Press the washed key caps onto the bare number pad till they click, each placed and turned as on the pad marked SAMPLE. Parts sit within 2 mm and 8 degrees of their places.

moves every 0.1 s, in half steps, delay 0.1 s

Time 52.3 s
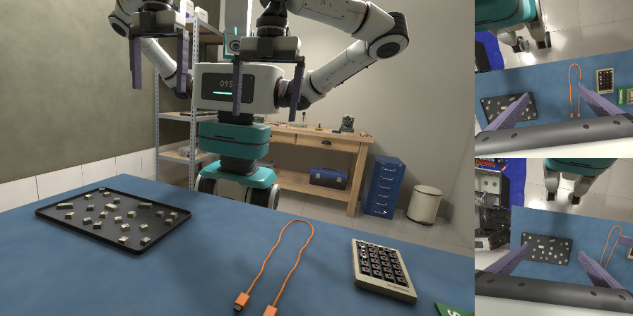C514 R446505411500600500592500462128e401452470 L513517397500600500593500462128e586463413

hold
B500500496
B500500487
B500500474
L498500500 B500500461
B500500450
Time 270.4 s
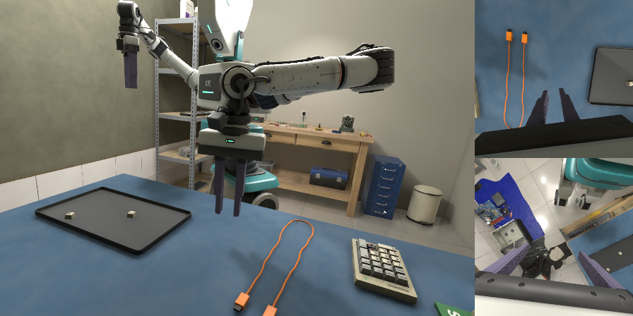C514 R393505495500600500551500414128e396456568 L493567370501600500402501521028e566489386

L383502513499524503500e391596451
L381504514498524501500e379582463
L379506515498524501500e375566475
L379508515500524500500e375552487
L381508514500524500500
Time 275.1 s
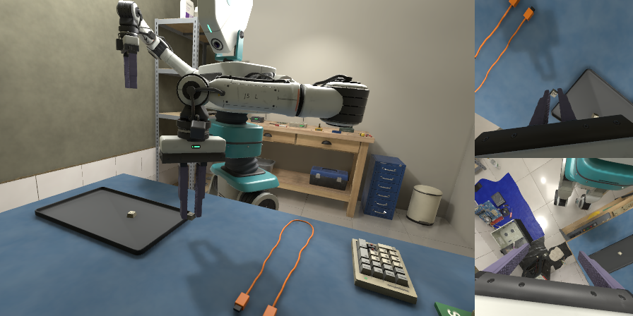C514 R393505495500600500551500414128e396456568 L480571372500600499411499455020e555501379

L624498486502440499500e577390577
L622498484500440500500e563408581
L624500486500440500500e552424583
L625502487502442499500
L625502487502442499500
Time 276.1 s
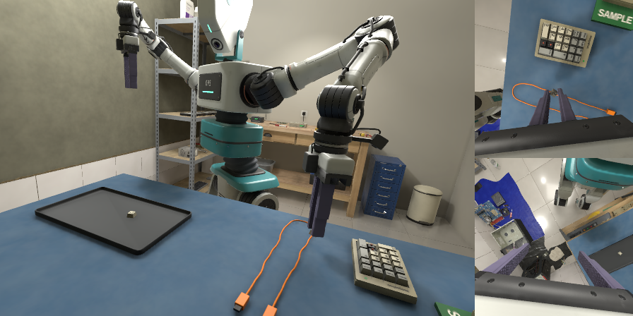C514 R393505495500600500551500414128e396456568 L547572365499600500503500400020e582463418

L604506489499458498500
L581506494499470498500
L558506494499482498500
L535506495
L519504497502498499500
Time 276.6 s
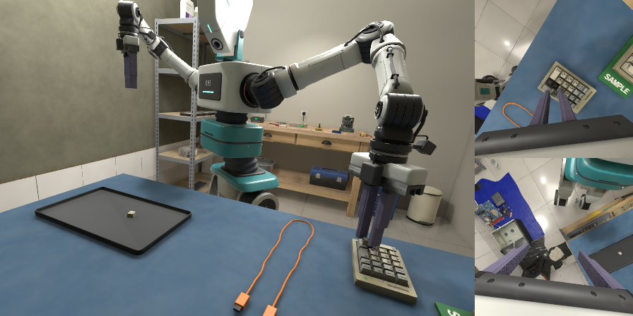C514 R393505495500600500551500414128e396456568 L572574362499600500537500407020e585464424

hold
hold
hold
hold
L500500500
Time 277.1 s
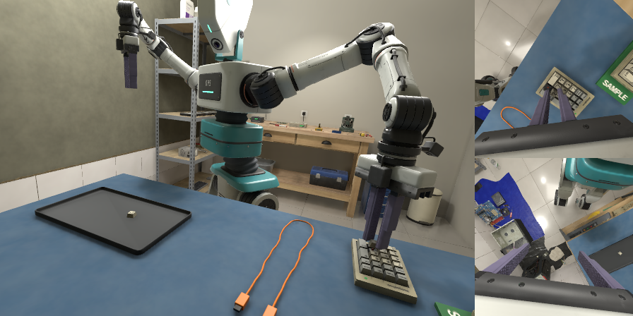C514 R393505495500600500551500414128e396456568 L575574362500600500538500408020e586465423

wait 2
L501506502
L501514502
L500514500
L500508500497498499510
L500504500497498499505
L501500502500500500500
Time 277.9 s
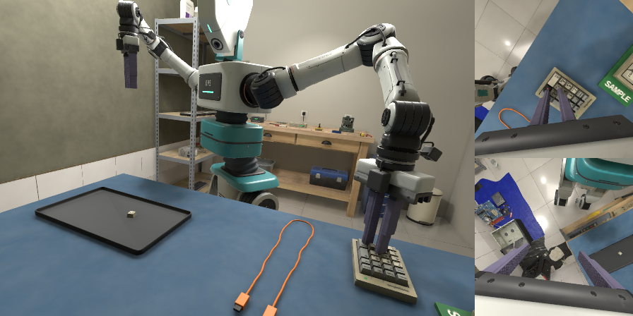C514 R393505495500600500551500414128e396456568 L575577362500600500539500408020e586466423

hold
hold
L499496498
L499492498500500500481
L500494500
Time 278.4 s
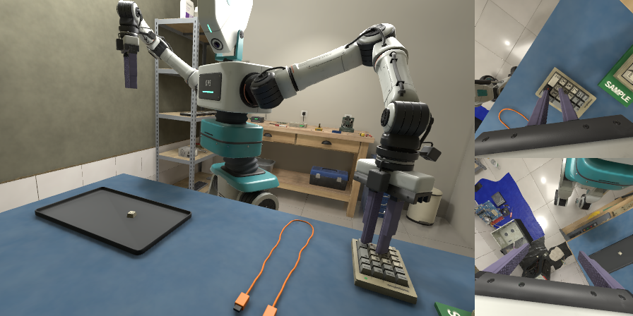C514 R393505495500600500551500414128e396456568 L575576362500600500539500408025e586466423

hold
hold
hold
L500506500
L500512500
L500516500
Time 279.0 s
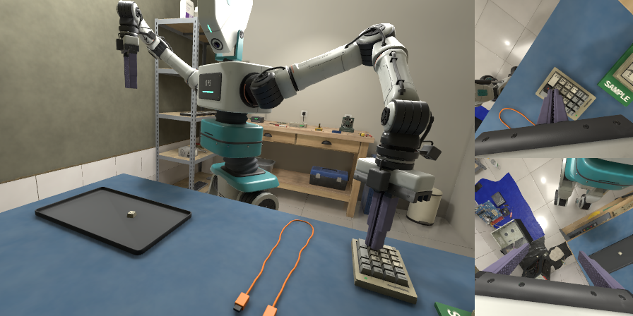C514 R393505495500600500551500414128e396456568 L575577362500600500539500408003e586466423

L500516500
L500516500
hold
hold
L500496500
L496480500500500500525
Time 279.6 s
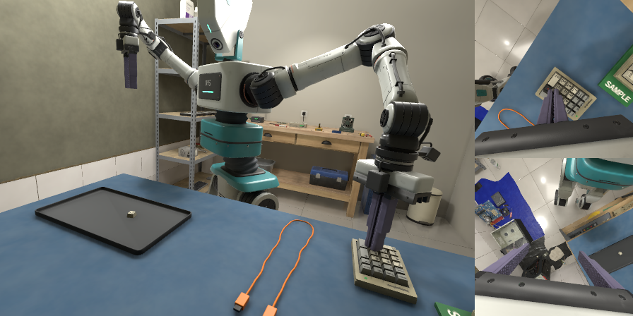C514 R392506495500600500551500414128e396456568 L575577362500600500539500408003e586466423

L479472504
L456472509500498500500
L428478513502496499500
L406480517500494500500
L391484519500492500500
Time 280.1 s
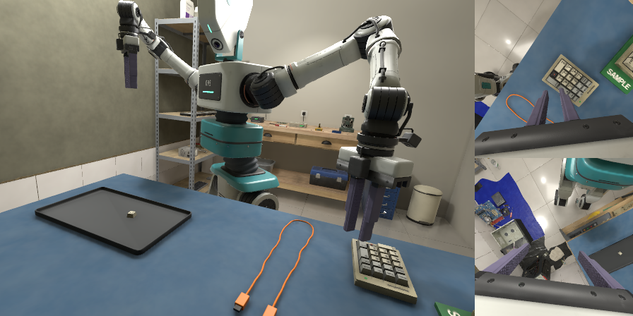C514 R393505495500600500551500414128e396456568 L562571364500600500541500409028e584461424

L385486521501492502500
L381490521501492502500
L379492522501492502500
L380494524501492502500
L382496523501492502500
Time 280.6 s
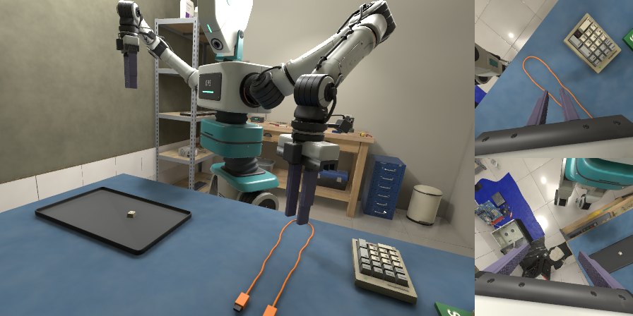C514 R393505495500600500551500414128e396456568 L531567370501600500547499412028e576457414

L381500521499492503500
L381502521499492503500
L379502522501492502500
L385502521501492502500
L419502514
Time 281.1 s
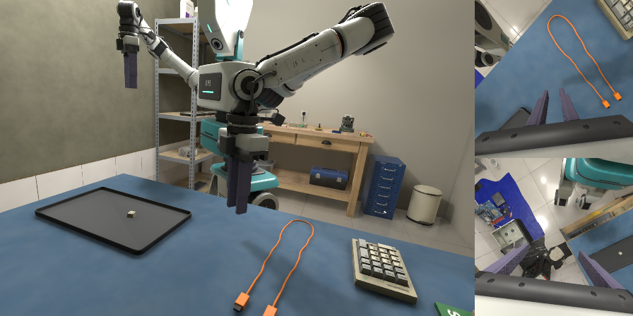C514 R393505495500600500551500414128e396456568 L498567376501600500554500416028e565465395

L455502507499496503500
L470500505
L470500505e485530481
L472502504500500500500
L472502504
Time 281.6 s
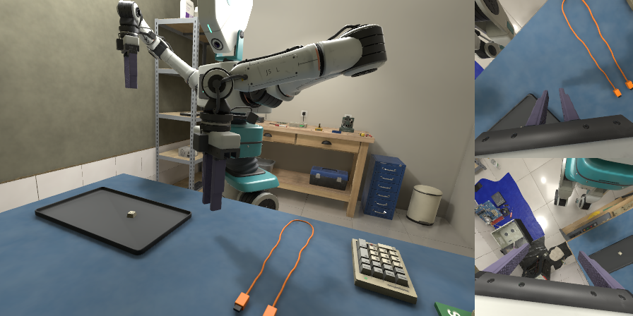C514 R393505495500600500551500414128e396456568 L486567378500600500556500417028e559478384

L472502504500498500500e484554479
L473502505e479538482
L470502505500496500500e470496486
L458502508
L446504508498498501500
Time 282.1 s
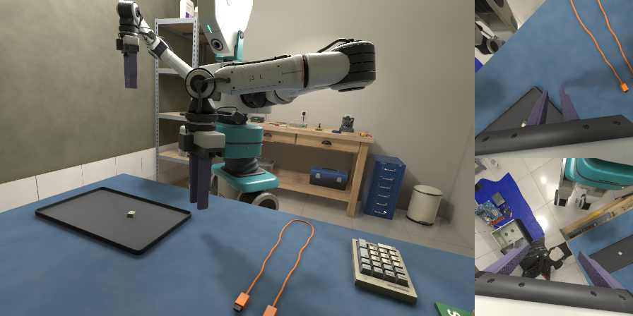C514 R393505495500600500551500414128e396456568 L478568380501600500558500419028e553487379

L443506510499498503500
L439506512501496502500
L419510514501494502500
L395514517501494502500
L390520520501494502500
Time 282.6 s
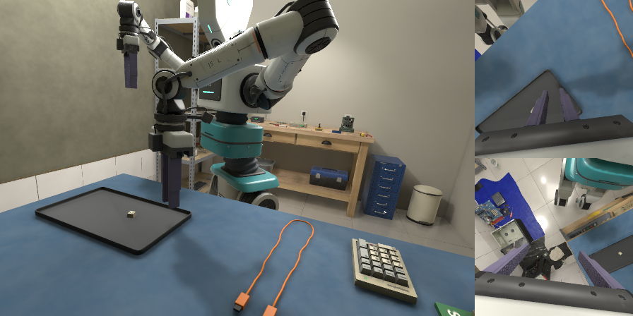C514 R393505495500600500551500414128e396456568 L459570383501600500561499421028e529470377

L401522520499494503500
L426522514499496503500
L446520508
L466514503
L484508501
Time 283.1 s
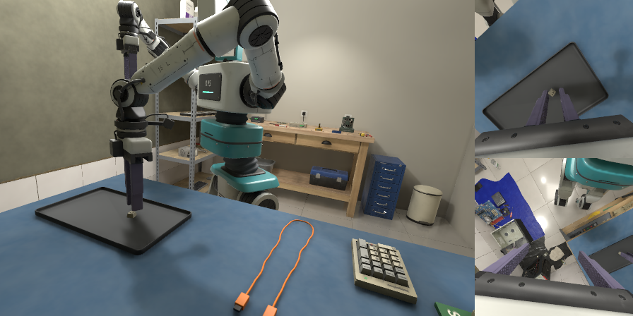C514 R393505495500600500551500414128e396456568 L438576387501600500563499423028e502468380

L494502499
hold
hold
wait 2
L500510500500498500500
L500520500
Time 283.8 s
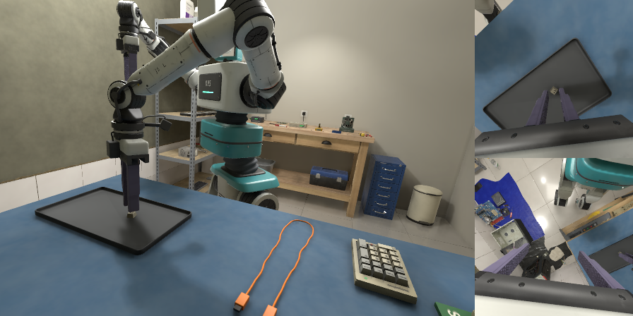C514 R393505495500600500551500414128e396456568 L437577387500600500563500423028e500469380

L500520500
L500516500
L500510500
L499504498500500500472
L499502498
